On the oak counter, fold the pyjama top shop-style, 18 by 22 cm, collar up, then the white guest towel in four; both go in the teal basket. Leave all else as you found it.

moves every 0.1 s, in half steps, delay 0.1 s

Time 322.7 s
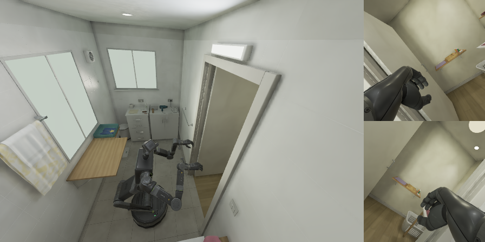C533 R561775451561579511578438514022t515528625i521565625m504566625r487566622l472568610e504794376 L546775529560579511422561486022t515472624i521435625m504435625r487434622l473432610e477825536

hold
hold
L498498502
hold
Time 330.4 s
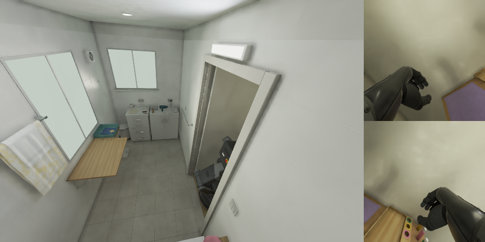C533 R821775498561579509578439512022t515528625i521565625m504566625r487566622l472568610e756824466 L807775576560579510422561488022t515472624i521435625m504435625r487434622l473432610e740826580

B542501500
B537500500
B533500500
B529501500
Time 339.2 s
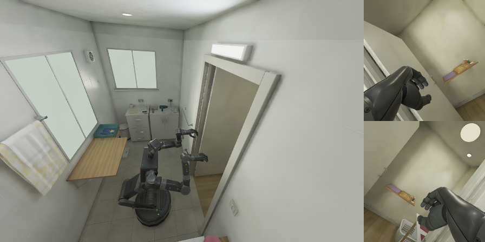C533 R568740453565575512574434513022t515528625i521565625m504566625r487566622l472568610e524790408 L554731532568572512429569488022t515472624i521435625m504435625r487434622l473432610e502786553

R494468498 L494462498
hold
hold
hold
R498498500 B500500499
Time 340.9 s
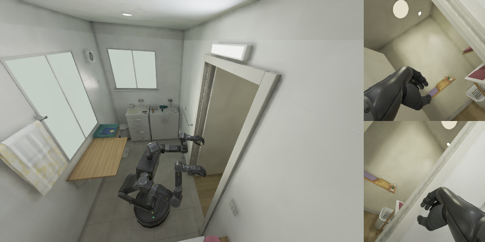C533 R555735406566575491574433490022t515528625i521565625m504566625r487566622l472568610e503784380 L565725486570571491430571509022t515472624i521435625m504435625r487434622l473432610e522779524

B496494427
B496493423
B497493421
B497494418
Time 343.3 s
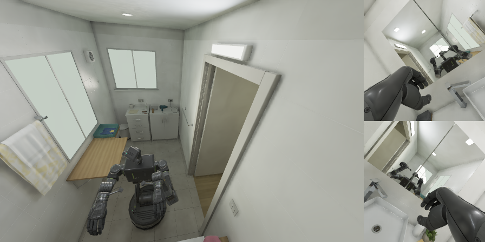C533 R394735314512575435514433427022t515528625i521565625m504566625r487566622l472568610e351784357 L472725330513571431487571570022t515472624i521435625m504435625r487434622l473432610e494779381

B500499487
B500499494
hold
hold
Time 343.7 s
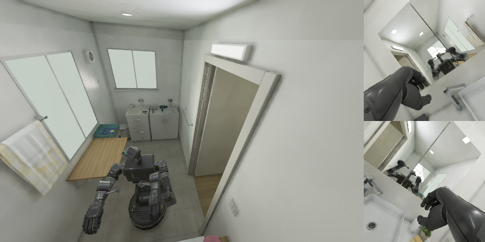C533 R389735315510575434511433426022t515528625i521565625m504566625r487566622l472568610e346784359 L468725327511571430489571570022t515472624i521435625m504435625r487434621l473432610e490779377

hold
B500500499
B500499495
B499499488
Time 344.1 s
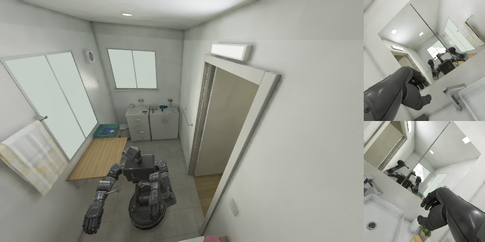C533 R388735315510575434511433426022t515528625i521565625m504566625r487566622l472568610e346784360 L467725327510571430489571570022t515472624i521435625m504435625r487434622l473432610e490779377

B498498481
B498497474
B497495467
B496495460
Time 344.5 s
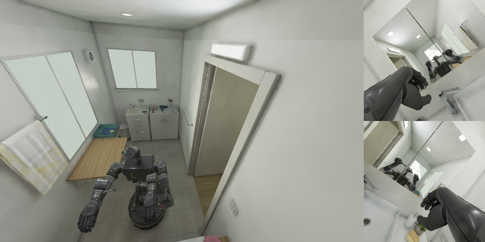C533 R378735317506575434506433426022t515528625i521565625m504566625r487566622l472568610e340784363 L458725324506571430494571571022t515472624i521435625m504435625r487434621l473432610e485779374

B496494453
B496494447
B495493442
B494492438
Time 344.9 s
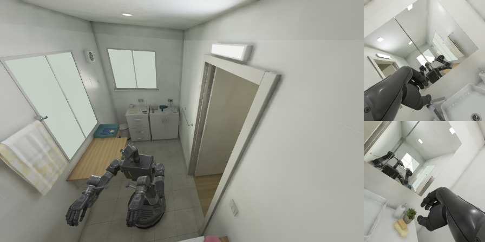C533 R355735324496575433495433426022t515528625i521565625m504566625r487566622l472568610e325784375 L435725320495571430504571571022t515472624i521435625m504435625r487434622l473432610e469779365

B494491432
B494491428
B493491423
B492491421
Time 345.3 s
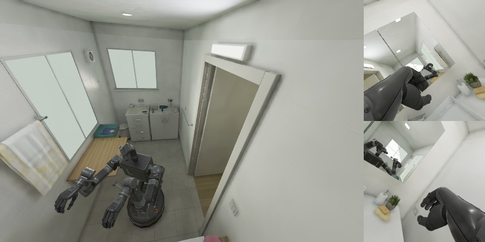C533 R324735341482575436480433428022t515528625i521565625m504566625r487566622l472568610e306784395 L401725319481571432519571568022t515472624i521435625m504435625r487434622l473432610e446779357

B492490419
B493490417
B493490417
B492490417
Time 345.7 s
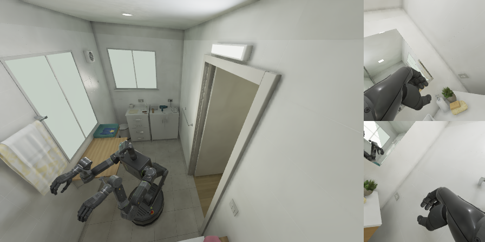C533 R293734368467574442463433435022t515528625i521565625m504566625r487566622l472568610e289784425 L363724328465571439535571561022t515472624i521435625m504435625r487434622l473432610e415779353

B492490416
B492490416
B493490420
B493490420
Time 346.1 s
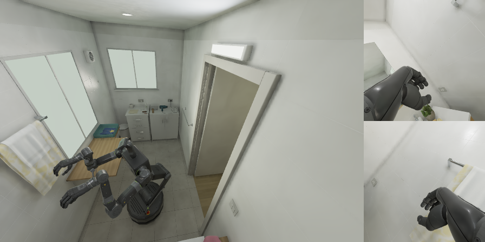C533 R269735402454575452448433447022t515528625i521565625m504566625r487566622l472568610e280784458 L327725346451571450549571551022t515472624i521435625m504435625r487434622l473432610e384779357

B493491423
B493491428
B494492432
B494492436
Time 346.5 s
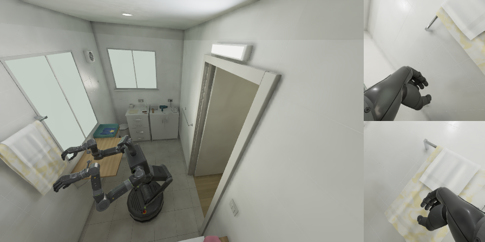C533 R256735437444575464437433460022t515528625i521565625m504566625r487566622l472568610e279784491 L299725370440571462560571538022t515472624i521435625m504435625r487434622l473432610e357779368

B495493441
B495494446
B496494452
B496494459
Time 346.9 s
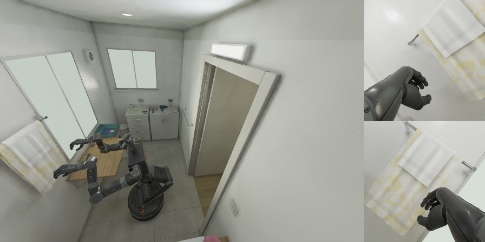C533 R251735466439575474431433472022t515528625i521565625m504566625r487566622l472568610e284784515 L282725392435571473565571527022t515472624i521435625m504435625r487434622l473432610e338779381

B497496465
B498497472
B498497479
B499498487
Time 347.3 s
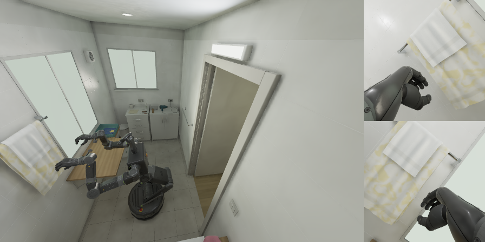C533 R251735482436574480429433479022t515528625i521565625m504566625r487566622l472568610e289784529 L274724406432571480568571521022t515472624i521435625m504435625r487434622l473432610e328779390

B500500494
hold
hold
hold
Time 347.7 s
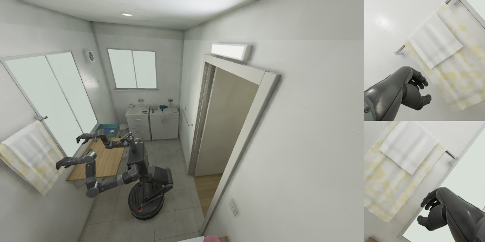C533 R251735485436575482428433480022t515528625i521565625m504566625r487566622l472568610e290784532 L273725408432571481568571520022t515472624i521435625m504435625r487434622l473432610e325779392

hold
hold
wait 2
L480494503498500506500t500495500i500505500m500504500r500504500l500505500
L456488504498502510500t501494499i500503500m500501500r500505500
